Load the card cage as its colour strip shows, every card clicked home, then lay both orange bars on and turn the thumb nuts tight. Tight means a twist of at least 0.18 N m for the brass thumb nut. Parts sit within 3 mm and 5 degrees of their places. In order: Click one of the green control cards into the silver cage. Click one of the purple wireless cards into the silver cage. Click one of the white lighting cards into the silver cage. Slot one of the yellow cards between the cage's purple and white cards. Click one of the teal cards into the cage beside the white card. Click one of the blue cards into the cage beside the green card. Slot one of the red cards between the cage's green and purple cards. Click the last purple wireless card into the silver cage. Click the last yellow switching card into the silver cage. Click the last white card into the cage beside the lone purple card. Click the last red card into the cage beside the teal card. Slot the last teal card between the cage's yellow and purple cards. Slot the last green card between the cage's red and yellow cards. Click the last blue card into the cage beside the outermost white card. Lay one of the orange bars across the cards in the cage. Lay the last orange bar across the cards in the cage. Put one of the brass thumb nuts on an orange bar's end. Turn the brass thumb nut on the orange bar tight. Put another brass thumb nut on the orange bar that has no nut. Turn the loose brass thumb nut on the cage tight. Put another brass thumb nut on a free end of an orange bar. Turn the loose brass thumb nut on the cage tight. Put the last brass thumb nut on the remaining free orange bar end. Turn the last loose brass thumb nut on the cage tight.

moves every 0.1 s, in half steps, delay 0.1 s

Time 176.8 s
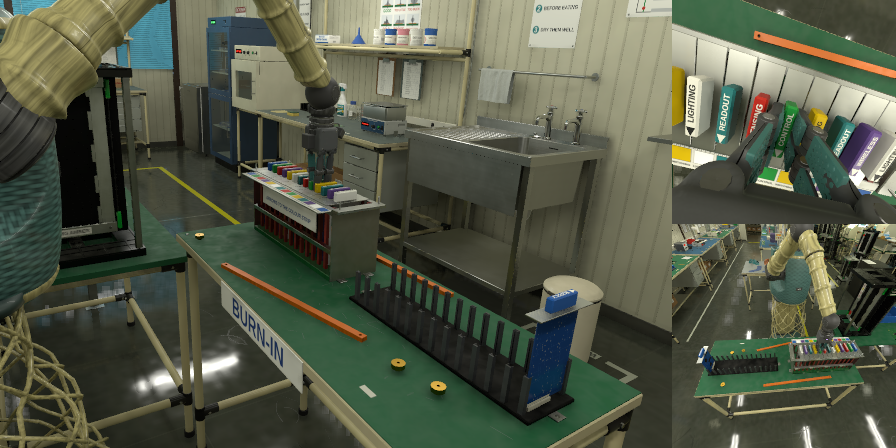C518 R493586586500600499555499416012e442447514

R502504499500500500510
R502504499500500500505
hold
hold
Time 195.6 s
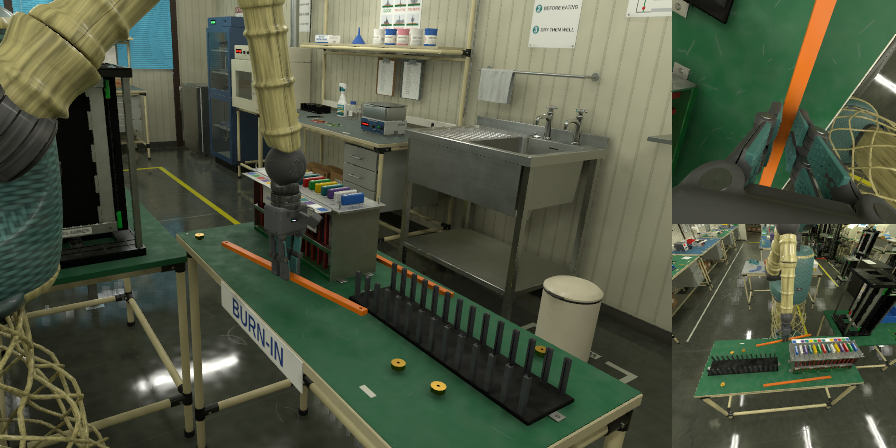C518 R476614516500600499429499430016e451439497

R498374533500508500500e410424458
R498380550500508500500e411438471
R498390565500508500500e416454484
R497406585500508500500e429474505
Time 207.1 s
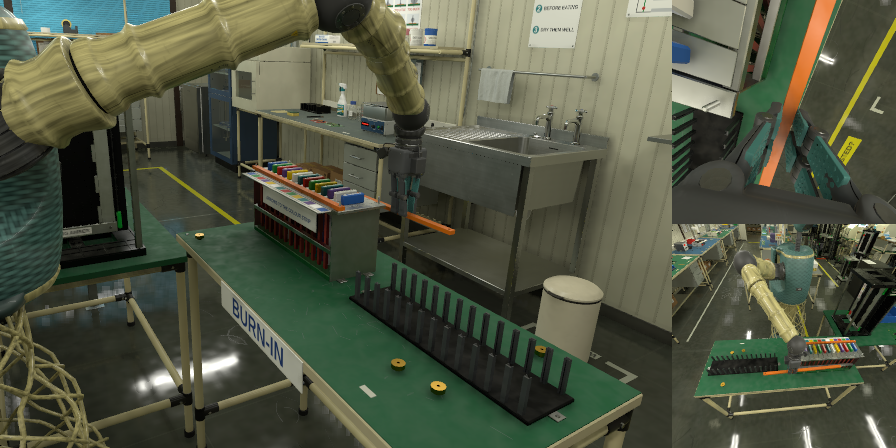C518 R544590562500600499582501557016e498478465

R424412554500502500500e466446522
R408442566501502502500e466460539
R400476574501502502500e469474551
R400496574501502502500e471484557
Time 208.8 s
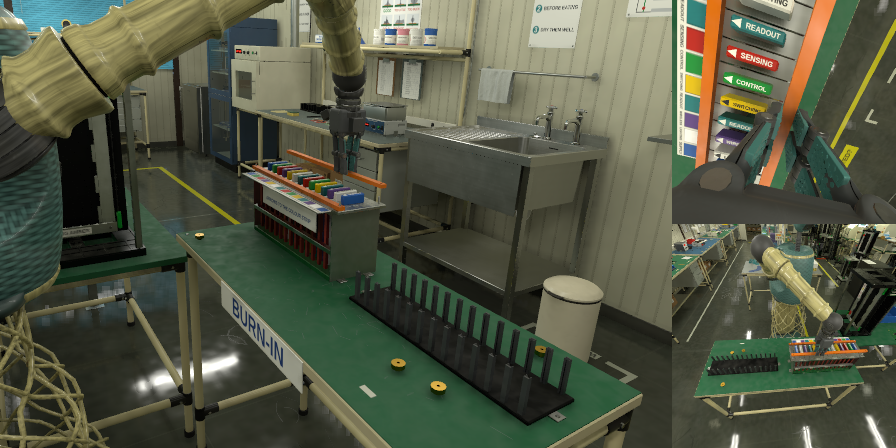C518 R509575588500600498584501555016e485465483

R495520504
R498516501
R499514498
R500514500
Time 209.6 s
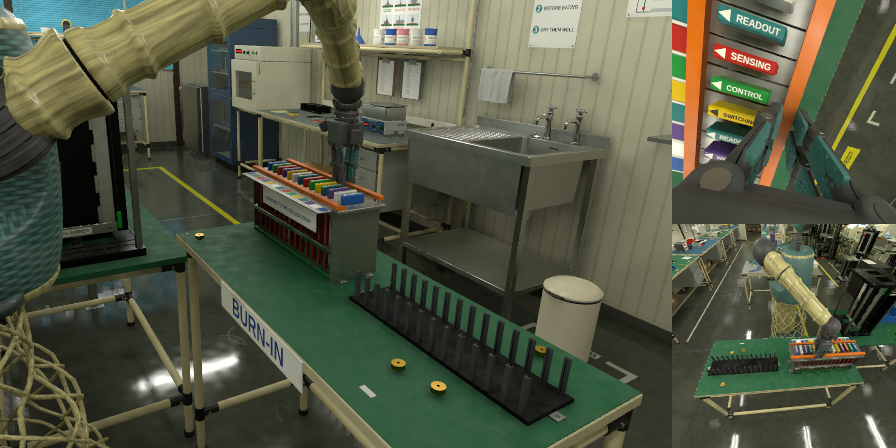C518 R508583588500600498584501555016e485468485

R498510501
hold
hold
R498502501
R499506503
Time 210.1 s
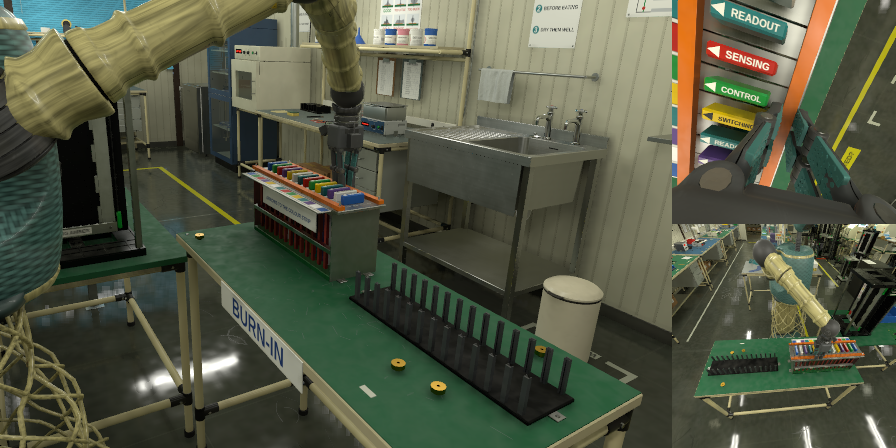C518 R508585588500600498584501555016e485469486

hold
R498504501500500500510
R499504503500500500504
R501504502
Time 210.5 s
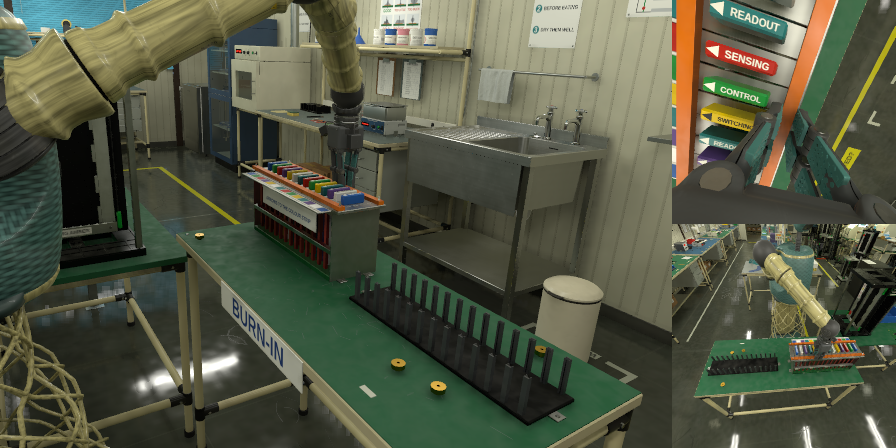C518 R508585588500600499584501555017e485469486

hold
hold
hold
R500496500
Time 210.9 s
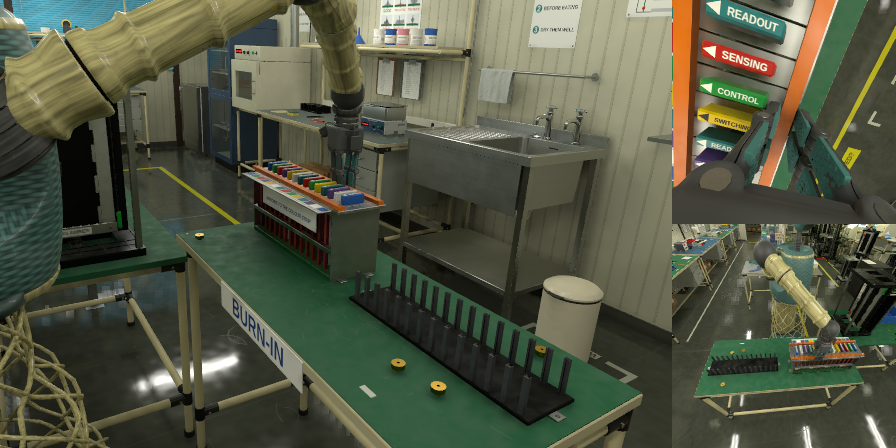C518 R508586589500600499584501555020e486470486

R500480500
R499460498e499486486
R506454489500496500500
R518462476500492500500
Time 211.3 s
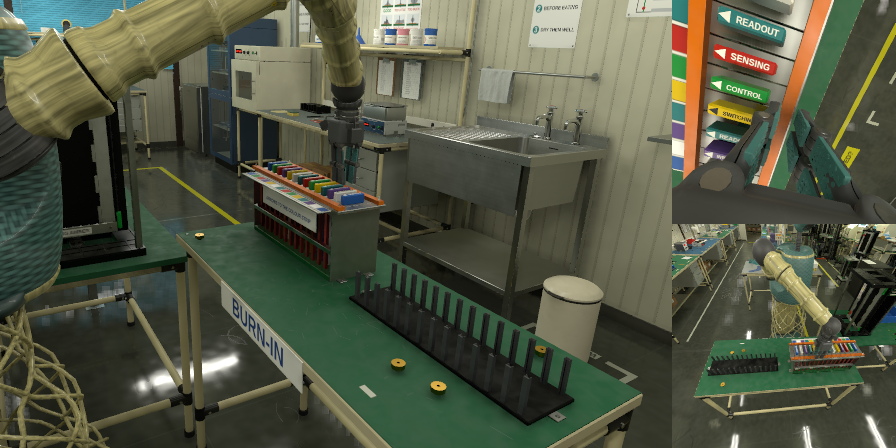C518 R508580588500600499583501555020e485468485

R541472447500488500500
R561482420500482500522
R575488402500480500500e536504406
R581490395500478500500e536510400
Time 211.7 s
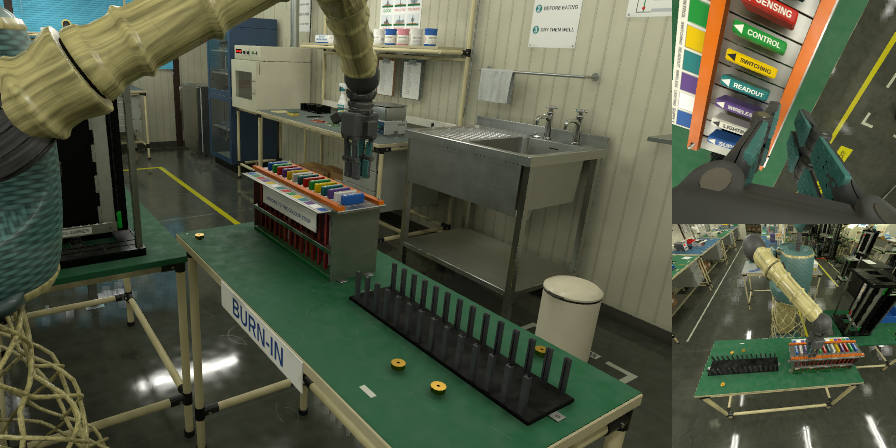C518 R516576578500600499578501562021e488465473

R580494393500478500500e533512403
R581496395498478501500e527514405
R581496395497478499500e524518409
R582498392499478498500
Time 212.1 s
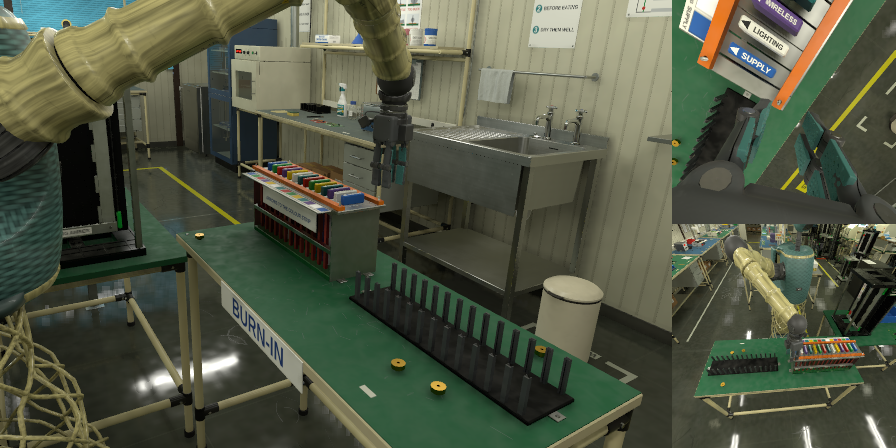C518 R536574552499600499565501576042e496468452

R582498392500478500500
R582498392498478501500
R580500393497480499500e512528422
R581502395499478498500e510532423
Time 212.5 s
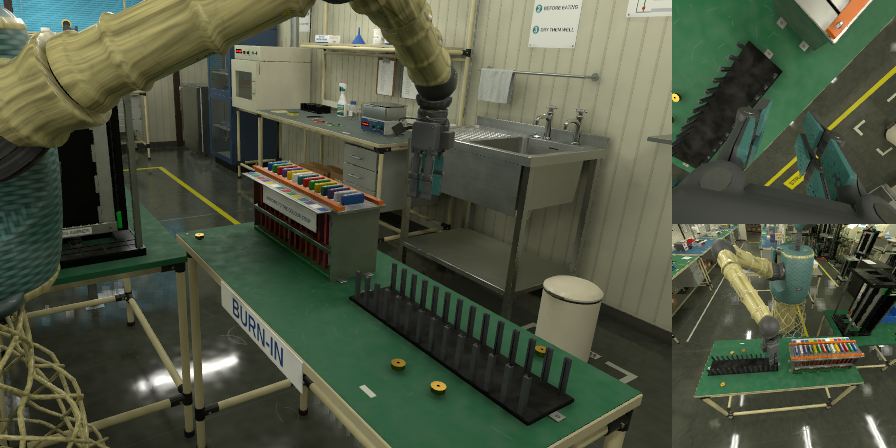C518 R554574529499600499552501585042e499472433

R582504392499478498500e508534428
R581508395500478500500e507534437
R579516396500478500500e508536443
R577524396499478498500e507538448
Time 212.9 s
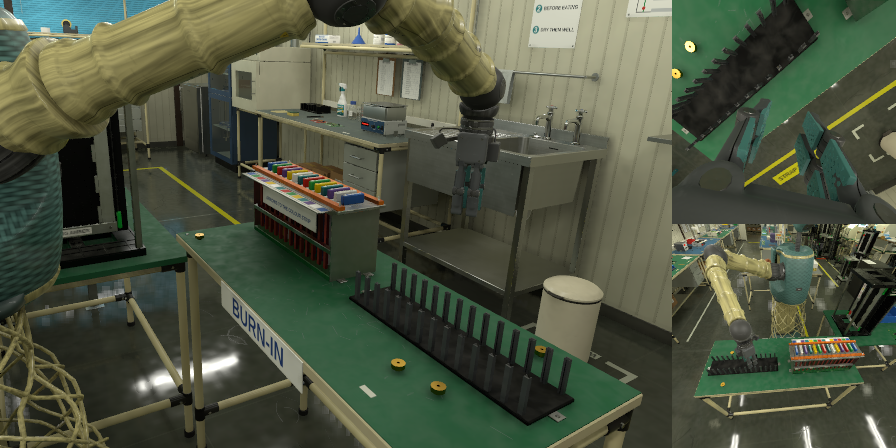C518 R570575509499600499539501592042e502480417

R576534399497478499500e509544458
R573542402497478499500
R569552413499478498500
R560560423499480498500
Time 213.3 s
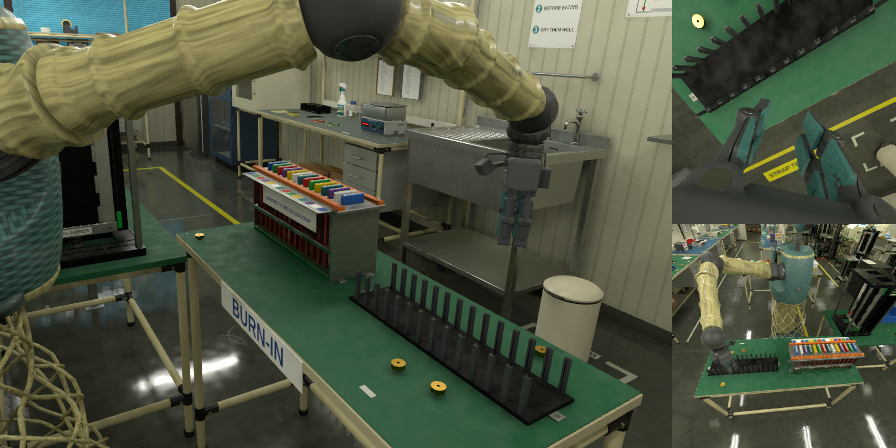C518 R587582487499600499523501597042e504489408

R552570434499482498500
R543582446499484498500e514556497
R533594459499484498500
R523598471499486498500
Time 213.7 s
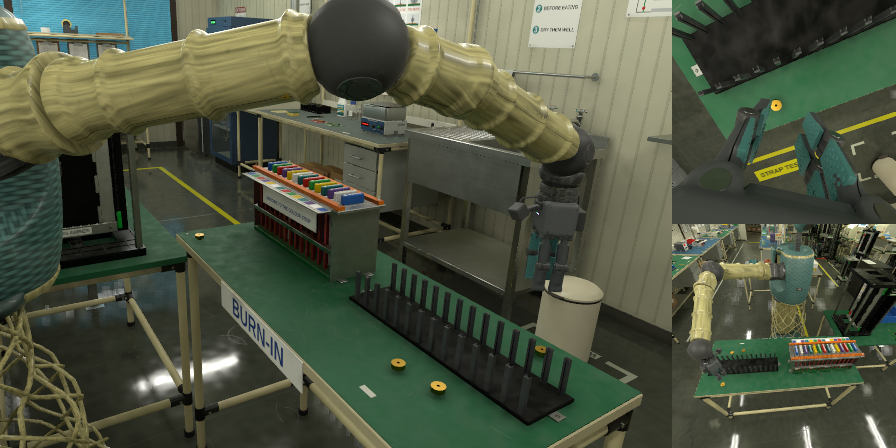C518 R599600470499600499508501600042e506500406

R513594484499490498500
R503580497499492498500
R499556503
R496532506
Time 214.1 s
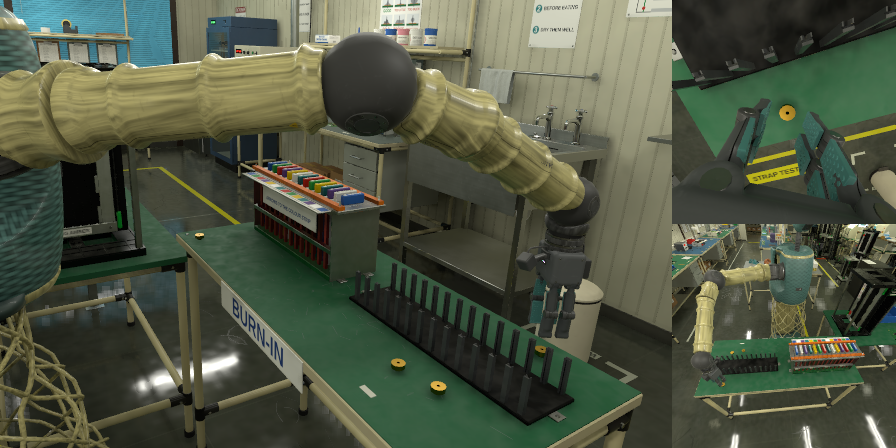C518 R602619466499600498500502600042e509510409

R495514504
R496506501
R496500501500498500500
hold
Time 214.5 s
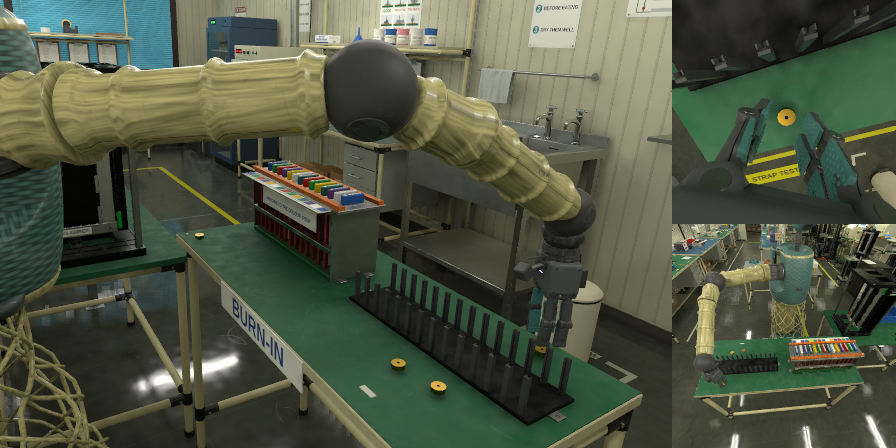C518 R602623467500600498500502600042e510511411

hold
hold
hold
hold
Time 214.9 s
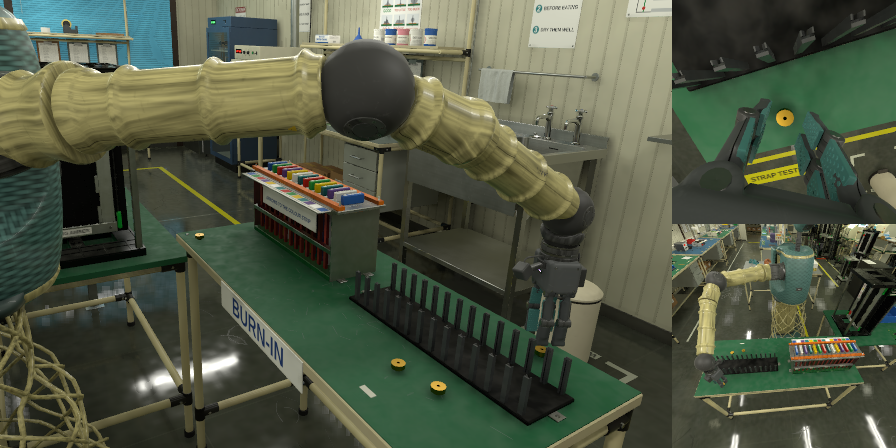C518 R602622467499600498499502600042e510512411

R500498500
R500498500
hold
hold
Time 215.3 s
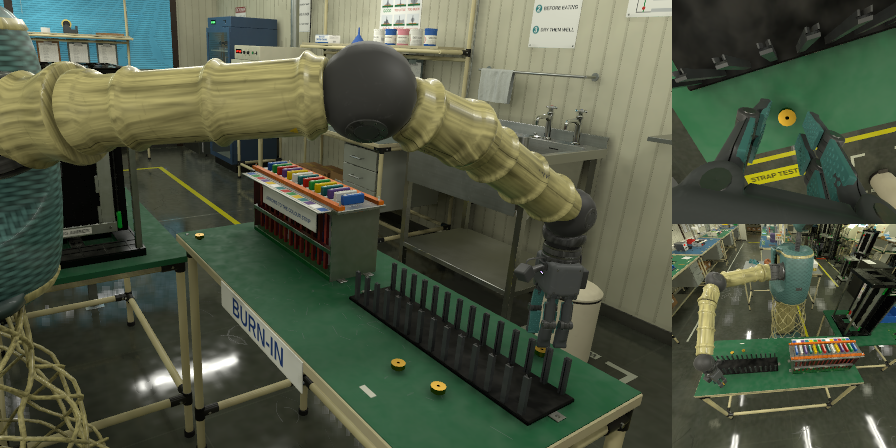C518 R602623466499600499499501600042e510512411

hold
hold
R500518500
R499534503
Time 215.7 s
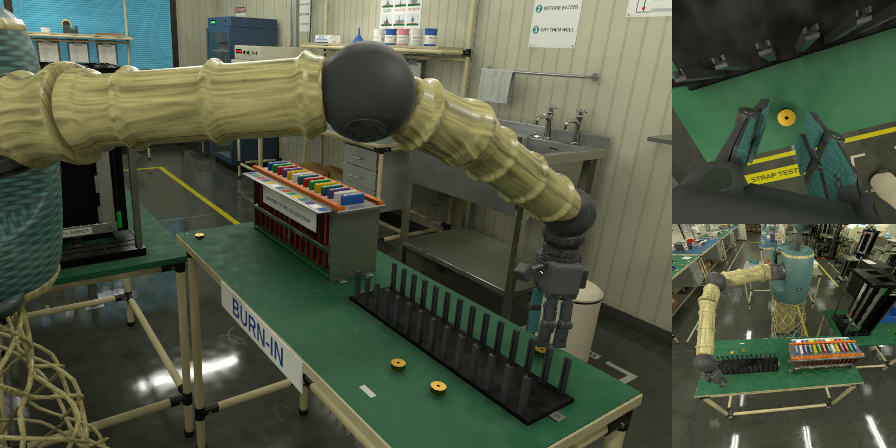C518 R602623467499600499499501600042e510512411

R498538505
R498530507
R498516505
R499504503502500499460
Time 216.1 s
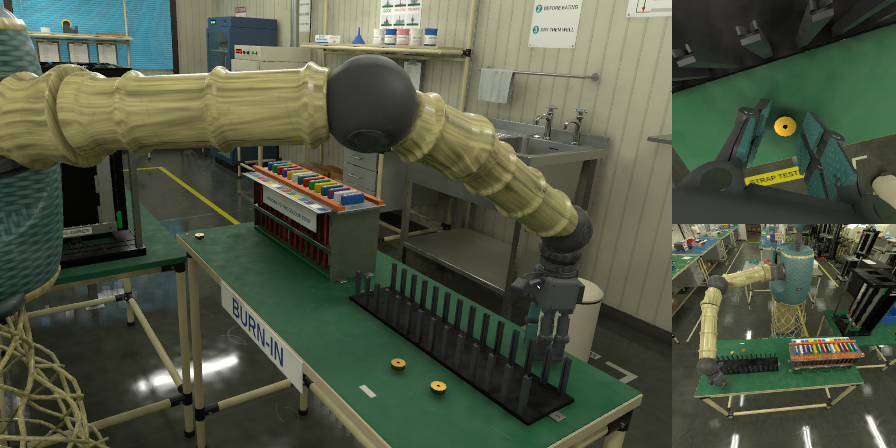C518 R602630467499600498499502600042e511516414

R498496501502500499460
R497498499500500500460
hold
R498496501
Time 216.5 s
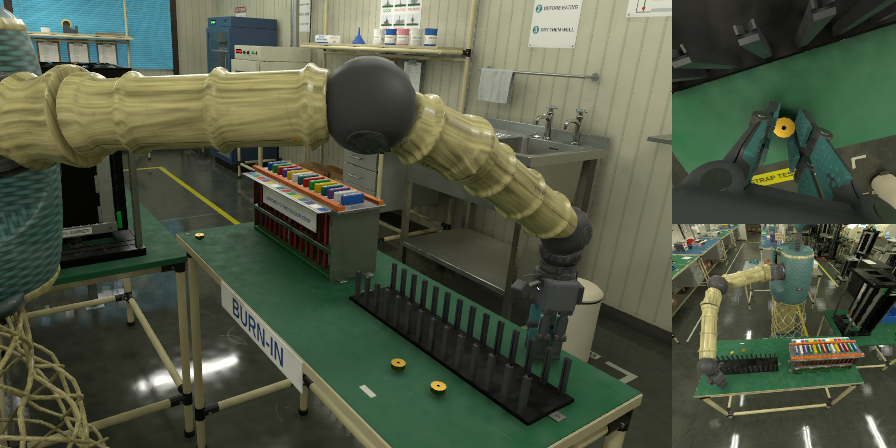C518 R602631467499600499499501600022e511516413

R498480501e498496490
R498458501500498500500
R496428501500492500500
R493404505500486500500
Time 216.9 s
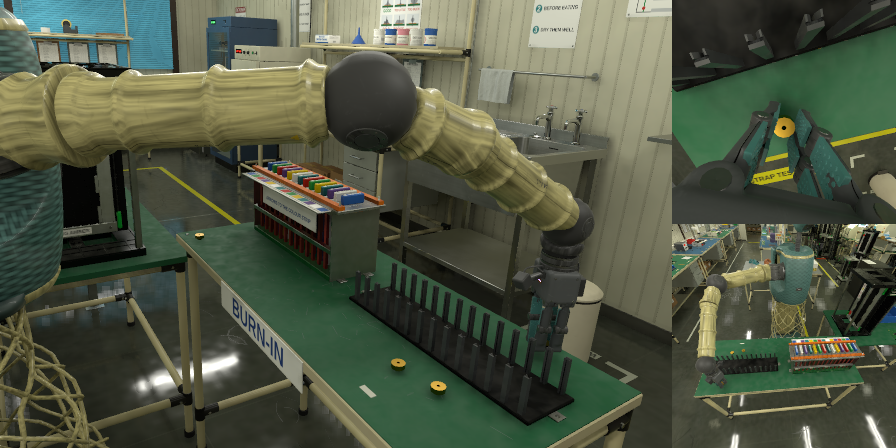C518 R602625467499600499498501600021e510515412

R489382511500482500500
R481368518498478501500e482446471
R473364530498474501500
R464370540498472501500
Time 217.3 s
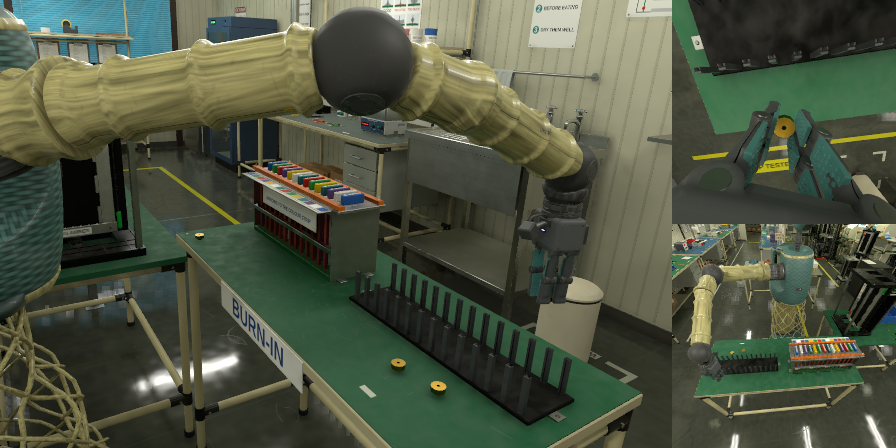C518 R600600470500600499483501599021e507503405

R454378553498472501500
R445386567499470503500e486452501
R435404580499470503500e488460507
R426424590500470500500e491460516
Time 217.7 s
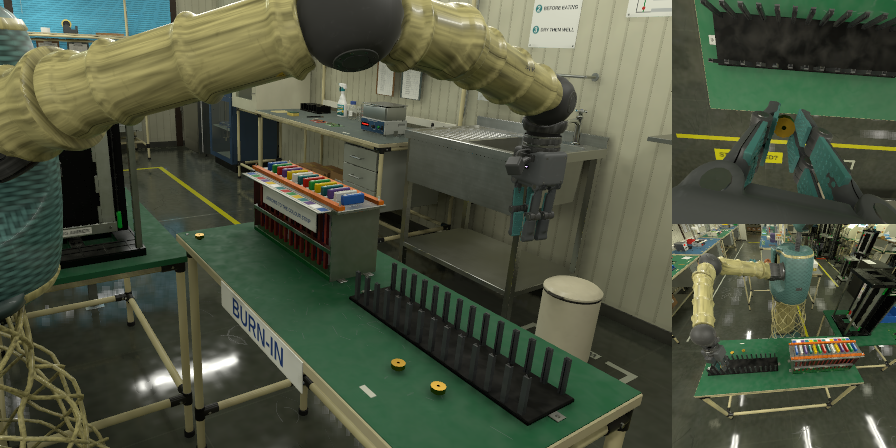C518 R590575482500600499462501593021e503492403

R419444599500472500500e492462524
R414460603501472502500e496468534
R412476608501474502500e498472544
R410488609501476502500e499474552
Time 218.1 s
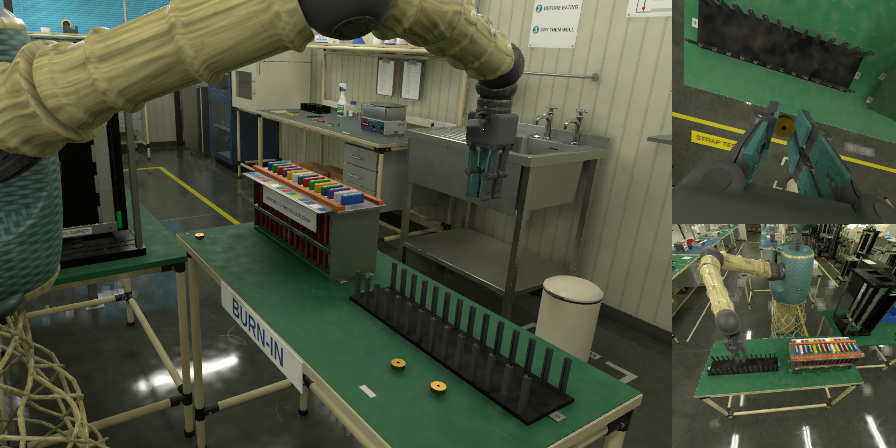C518 R575564500501600498446502584021e502483408

R408496610501478502500e501478558
R408500610501478502500e501482562
R410502609501478502500e500484566
R412504608501478502500e500486571
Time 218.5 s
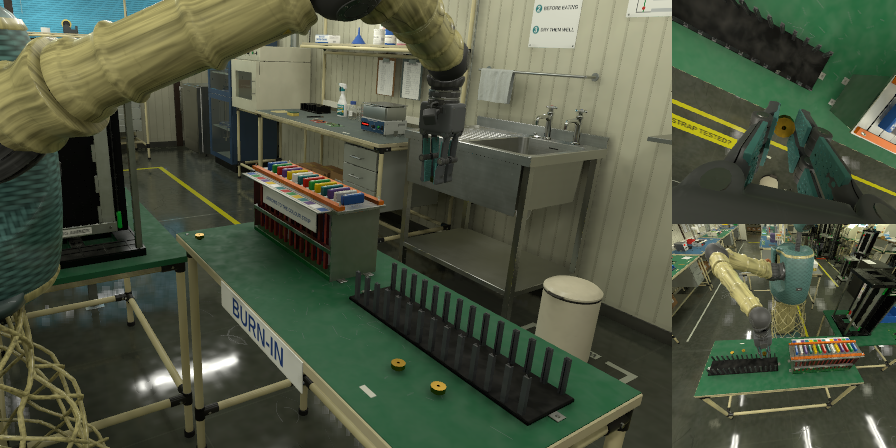C518 R553563526500600498431501572021e501478420

R415504605500480500500e499488574
R417508600500480500500
R428510584503482501500
R445512567503486501500
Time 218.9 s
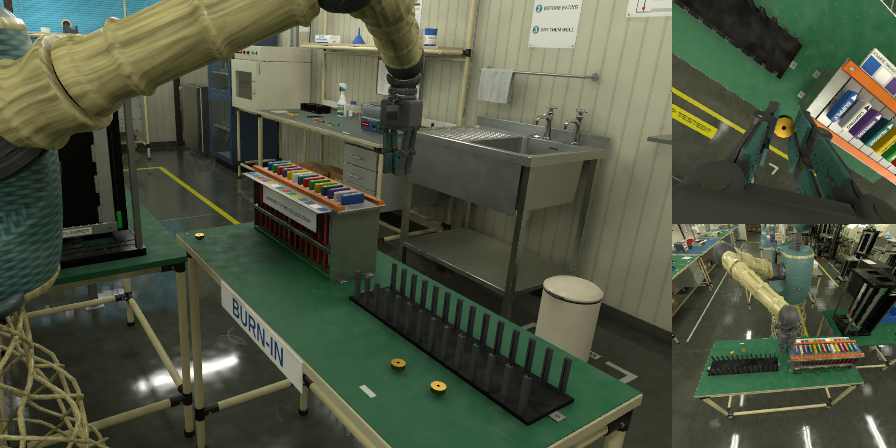C518 R535565548500600498420501561021e501475436

R467514541503490501500
R484514519
R494510507500498500500
hold
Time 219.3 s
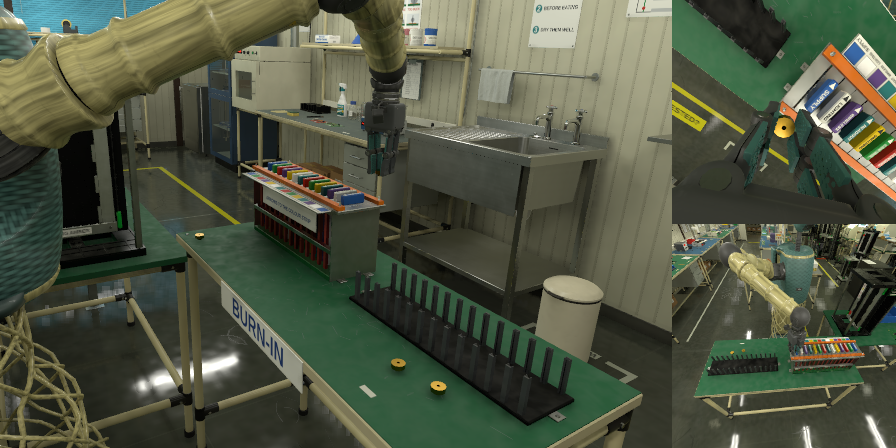C518 R529568556500600499417500556021e500475444

R498502501
R498500501
hold
hold
hold
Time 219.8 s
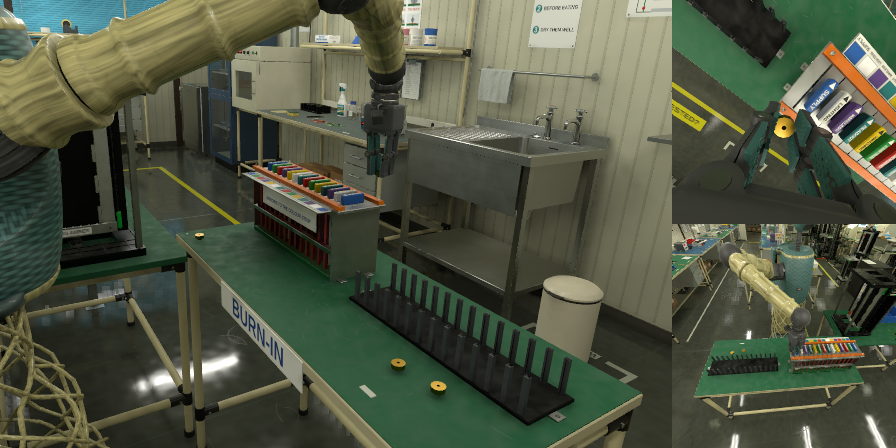C518 R529568556500600499417501555021e500475445

hold
R498498501
hold
R499498503
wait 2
R499520498
R500542496e510522498
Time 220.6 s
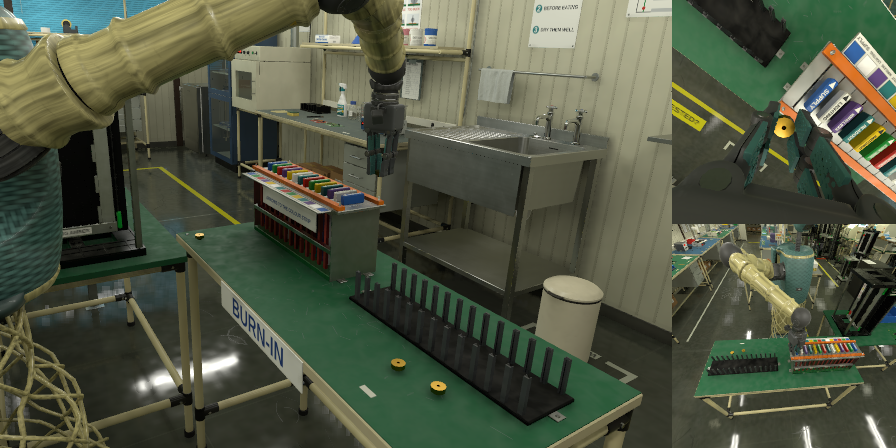C518 R529568556500600499417501555021e500475445

R501550497
R502542499
R498530501
R496518501
